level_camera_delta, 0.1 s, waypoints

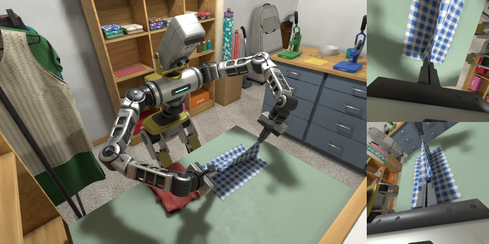R 76 643 554, 58 50 64, 58 30 -76, 2. L 316 628 726, -34 94 5, -59 -25 77, 2. Base. Camera 1523, -4 57 82, 100 7 0

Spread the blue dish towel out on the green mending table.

R511518487504499507498 L511528479503499504498 B500500500
